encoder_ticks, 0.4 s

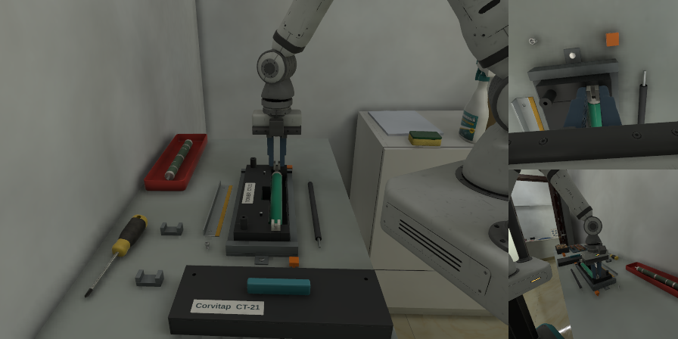R joints -40 31 118 1 31 -113, 410 299 60, -1 0 -100, -46 -89 0, 15. Torso joints 549. Base. Camera -323 661 422, 84 -35 -43, -39 -92 -2
1589,2403,3391,2057,2401,766,15,549,0,0,2048

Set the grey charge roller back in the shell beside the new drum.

1589,2403,3390,2056,2401,766,28,549,0,0,2048
